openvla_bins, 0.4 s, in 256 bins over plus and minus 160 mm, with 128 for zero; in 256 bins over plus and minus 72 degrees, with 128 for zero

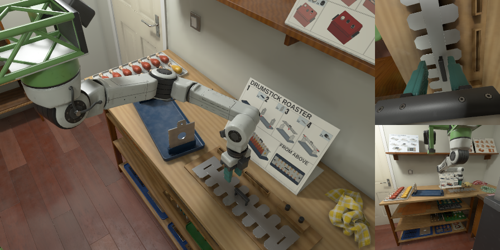R 164 179 1092, 0 74 68, 82 -39 42, 39. Base. Camera 1905, 0 -73 -68

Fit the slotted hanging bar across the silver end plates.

150 160 119 129 126 128 105 128 128 128
